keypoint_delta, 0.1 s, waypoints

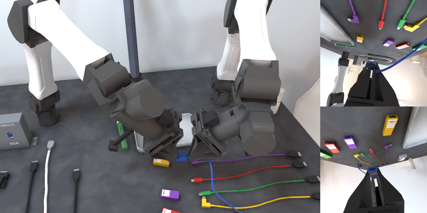R 28 512 433, 74 67 2, 0 -3 100, 21. L 81 510 429, -79 62 2, -1 3 -100, 10. Camera 615, 0 64 77, 100 0 0

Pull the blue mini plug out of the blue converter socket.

R496496500500500510500500490 L496496501500500508500500488
